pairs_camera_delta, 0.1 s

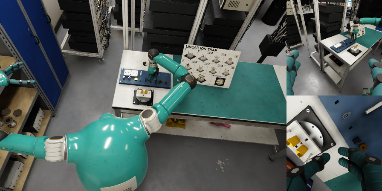R 67 -116 1462, 0 63 77, 57 -64 52, 14, tips 0 -16 146, 12 15 147, -12 15 147. L -605 -114 1028, 69 -30 65, 66 63 -41, 126, tips 0 75 145, 12 -74 147, -12 -74 147. Base. Camera 1272, 5 -56 -83

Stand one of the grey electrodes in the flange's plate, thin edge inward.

R: position x=+12 y=-14 z=+18 rotation rx=-2.5 ry=+5.5 rz=+7.0 grip=+1 thumb thumb_x=+0 thumb_y=+0 thumb_z=+0 index index_x=+0 index_y=+0 index_z=+0 middle middle_x=+0 middle_y=+0 middle_z=+0 | base forward=+0 left=+0 turn_left=+0.0
